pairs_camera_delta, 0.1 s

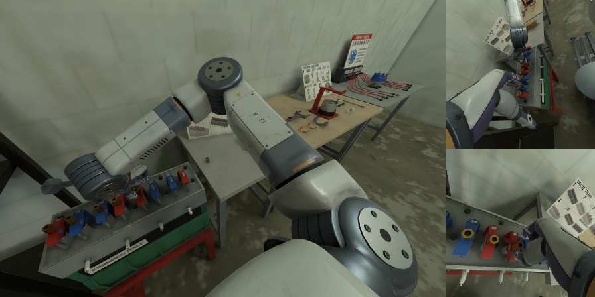R -289 141 494, 0 77 64, -24 -62 75, 11, tips 14 29 124, 16 64 125, 6 45 63, -10 43 56, -22 42 51. L -449 169 154, 0 76 65, -50 56 -66, 96, tips 15 12 123, 21 -106 124, 4 -106 125, -13 -107 122, -28 -104 102. Base. Head -40 40. Camera 548, 0 -76 -64

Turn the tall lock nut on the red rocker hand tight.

R: position x=+0 y=+0 z=+0 rotation rx=+0.0 ry=-20.0 rz=-16.6 grip=-1 thumb thumb_x=+0 thumb_y=+1 thumb_z=+0 index index_x=+0 index_y=+0 index_z=+0 middle middle_x=+0 middle_y=+0 middle_z=+2 ring ring_x=+0 ring_y=-1 ring_z=+2 little little_x=+1 little_y=-1 little_z=+1 | L: position x=+0 y=+0 z=+0 rotation rx=-0.1 ry=+0.0 rz=+0.0 | base forward=+0 left=+0 turn_left=+0.0
